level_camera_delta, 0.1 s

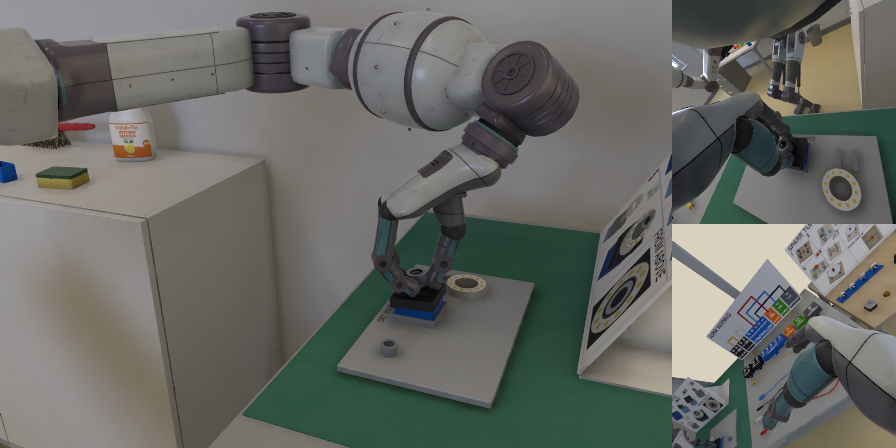R -282 125 79, 65 36 67, 56 36 -74, 119, tips 21 -14 152, 30 130 154, 6 130 155. L 90 341 680, 1 100 -1, 99 -1 14, 13, tips 22 -41 153, 35 -77 155, 8 -71 153. Camera 406, -1 37 93, 100 4 0

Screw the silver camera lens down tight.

R500500501 L499502502501501501488t497491497i498510497m501497501
